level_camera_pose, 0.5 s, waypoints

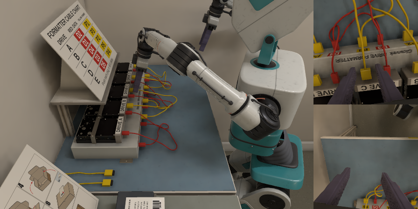R 235 511 1212, -26 97 4, -14 0 -99, 70. L -107 610 967, -26 97 0, 1 0 -100, 44. Base. Camera 722, -1 60 80, 100 1 0
R559628553474597504486500401070 L473653492474597500501500400044 B500500500

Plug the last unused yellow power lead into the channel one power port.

R559628553475597504486500401070 L481645471478597513450500413032
